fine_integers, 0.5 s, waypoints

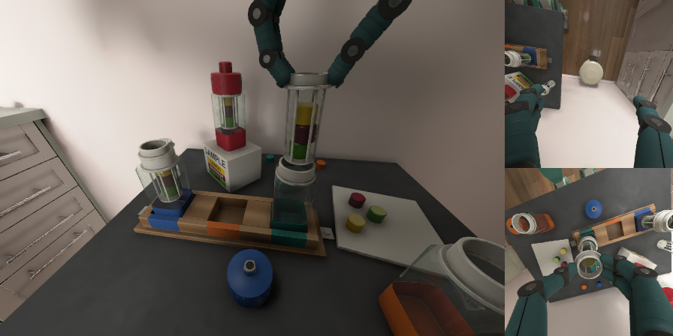R 392 -39 246, 0 -1 -100, 35 94 -1, 31, tips 0 -24 145, 12 23 147, -12 24 147. L 439 421 317, 1 0 -100, -1 100 0, 126, tips 0 75 145, 12 -74 147, -12 -74 147. Base. Head 4 33. Camera 197 6 254, 84 5 -55, 6 -100 0
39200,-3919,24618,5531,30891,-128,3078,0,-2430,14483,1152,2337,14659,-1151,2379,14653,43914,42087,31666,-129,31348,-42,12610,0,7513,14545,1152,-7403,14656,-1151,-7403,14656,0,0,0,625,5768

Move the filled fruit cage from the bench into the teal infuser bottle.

39242,-3737,23358,5543,30915,1,1559,0,-1419,14179,1152,1421,14366,-1151,1464,14360,43941,42064,31667,-127,31348,-43,12610,0,7514,14544,1152,-7404,14655,-1151,-7404,14655,-22,11,-2,625,5766
